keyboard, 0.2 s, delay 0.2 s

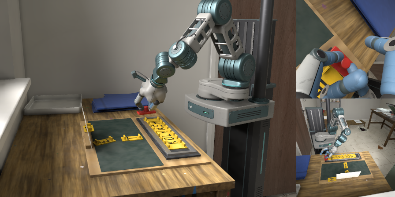R -4 356 1311, -25 76 60, 93 0 38, 16, tips 0 -18 159, 62 0 158, 0 17 159, 24 0 98. Camera 425, 0 24 97, 100 -1 0

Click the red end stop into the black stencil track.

> d2 f7 s5 x15
